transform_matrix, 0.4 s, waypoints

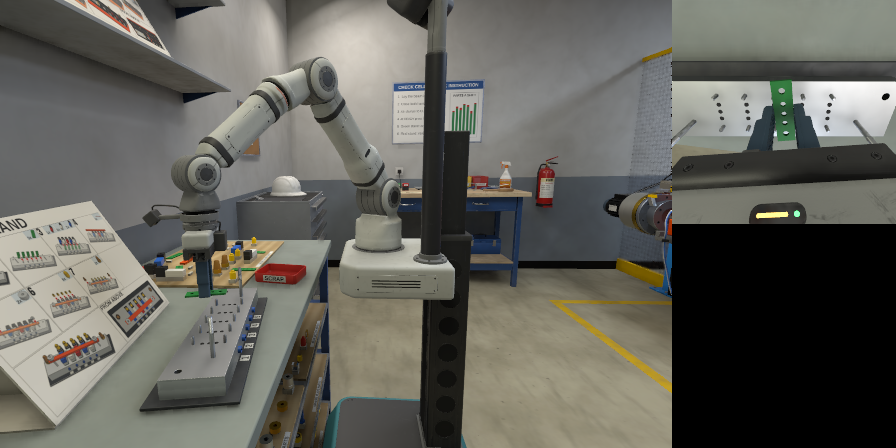R 409 465 104, 0 0 -100, 27 -96 0, 21. Base. Camera 89 1102 347, 9 -98 -18, -100 -9 -2
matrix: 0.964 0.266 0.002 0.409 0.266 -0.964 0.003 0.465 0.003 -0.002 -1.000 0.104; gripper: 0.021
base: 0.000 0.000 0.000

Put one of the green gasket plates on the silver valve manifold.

matrix: 0.980 0.198 0.003 0.374 0.198 -0.980 0.005 0.544 0.004 -0.005 -1.000 0.098; gripper: 0.009
